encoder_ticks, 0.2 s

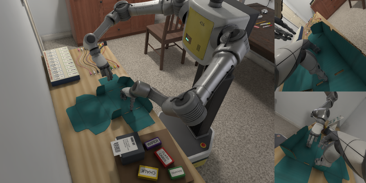R joints 63 51 -80 72 -44 62 95, 598 -136 133, -14 14 -98, -14 98 16, 44, tips 14 20 134, 25 81 135, 7 81 135, -11 44 71. L joints 63 44 -102 112 26 -28 34, 518 11 16, 15 0 -99, -20 98 -3, 97, tips 9 6 134, 24 -108 136, 6 -107 135, -11 -45 65. Torso joints 758. Base. Camera 778 806 911, -27 -67 -69, -94 35 3
2768,2626,1139,2864,1552,2758,3124,44,14,20,134,25,81,135,7,81,135,-11,44,71,2770,2544,890,3322,2342,1727,2439,97,9,6,134,24,-108,136,6,-107,135,-11,-45,65,758,0,0,2048

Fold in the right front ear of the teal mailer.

2845,2565,1080,2770,1507,2810,3162,44,14,20,134,26,81,135,7,81,135,-11,43,71,2767,2538,886,3313,2345,1728,2438,82,9,-7,136,25,-104,137,6,-103,136,-11,-45,63,757,0,0,2048
